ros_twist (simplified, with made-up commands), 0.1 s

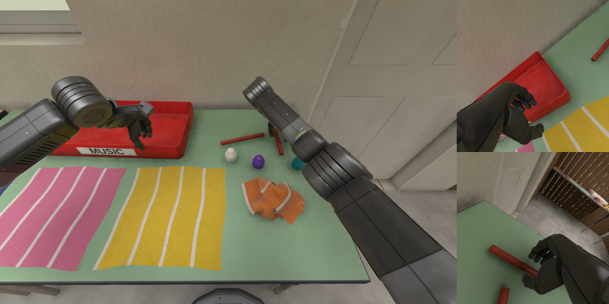R 674 -191 34, 10 0 -99, 1 -100 0, 33, tips 15 23 125, 21 71 126, 4 71 125, -12 71 122, -28 73 109. L 543 252 126, 0 0 -100, -100 0 0, 39, tips 15 -20 124, 21 -74 125, 4 -74 125, -13 -75 122, -28 -76 110. Base. Head 0 40. Camera 142 1 512, 68 0 -74, 0 -100 0

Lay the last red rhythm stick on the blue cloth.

right_twist: {linear: {x: 0.000, y: 0.001, z: -0.010}, angular: {x: 0.00, y: 0.00, z: 0.00}}
right_gripper: {position: 0.033}
right_thumb: {thumb_x: 0.000, thumb_y: 0.000, thumb_z: 0.000}
right_index: {index_x: 0.000, index_y: 0.000, index_z: 0.000}
right_middle: {middle_x: 0.000, middle_y: 0.000, middle_z: 0.000}
right_ring: {ring_x: 0.000, ring_y: 0.000, ring_z: 0.000}
right_little: {little_x: 0.000, little_y: 0.000, little_z: 0.000}
left_twist: {linear: {x: 0.000, y: 0.000, z: 0.000}, angular: {x: 0.00, y: 0.00, z: 0.00}}
left_gripper: {position: 0.039}
left_thumb: {thumb_x: 0.000, thumb_y: 0.000, thumb_z: 0.000}
left_index: {index_x: 0.000, index_y: 0.000, index_z: 0.000}
left_middle: {middle_x: 0.000, middle_y: 0.000, middle_z: 0.000}
left_ring: {ring_x: 0.000, ring_y: 0.000, ring_z: 0.000}
left_little: {little_x: 0.000, little_y: 0.000, little_z: 0.000}
cmd_vel: {linear: {x: 0.000, y: 0.000}, angular: {z: 0.00}}
head: {pan: 0.00, tilt: 0.00}
